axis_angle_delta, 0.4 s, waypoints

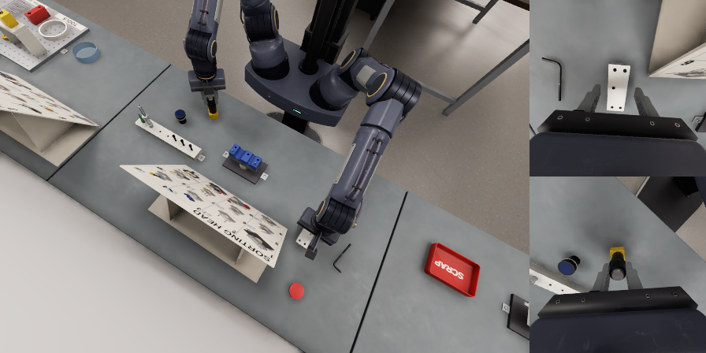R 396 -206 941, 0 0 -100, -65 76 1, 27. L 621 318 900, 0 0 -100, -7 -100 0, 62. Base. Camera 838 204 1648, -37 -13 -92, -50 86 9

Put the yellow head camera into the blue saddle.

right position: 0.9 1.9 4.3; rotation: -0.09 -0.55 0.83 16.3; gripper: 0.0
left position: 0.0 0.0 0.0
base: 0.0 0.0 0.0
